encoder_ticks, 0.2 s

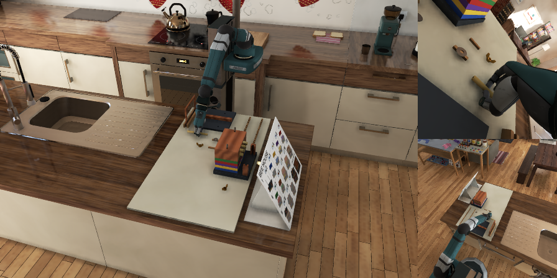R joints 92 57 78 8 -9, 49 -696 12, -10 -1 -100, 10 -100 0, 0, tips 18 35 106, 19 56 108, 6 44 67. Torso joints 718. Base. Camera 788 -2224 1227, -33 74 -59, 92 39 -2
3091,2697,2932,2140,1945,0,18,35,106,19,56,108,6,44,67,718,0,0,2048

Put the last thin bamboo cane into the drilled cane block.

3084,2668,2952,2145,1948,0,19,39,104,20,52,105,6,44,65,718,0,0,2048
